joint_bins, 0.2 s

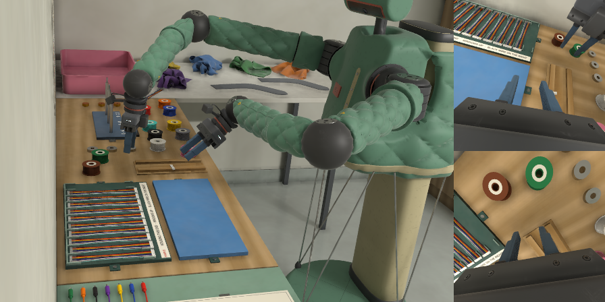R joints 100 21 -107 86 -86 76 -95, 874 5 862, 10 -4 -99, -37 -93 0, 39. L joints 91 44 -102 131 32 -85 98, 712 110 881, 76 4 -64, 6 -100 0, 44. Torso joints 553. Base. Camera 1077 1687 1545, -28 -89 -37, -96 26 9

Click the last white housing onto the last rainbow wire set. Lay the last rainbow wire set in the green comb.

131 146 124 143 126 129 150 100 125 119 127 124 127 123 134 101 128 128 128 128
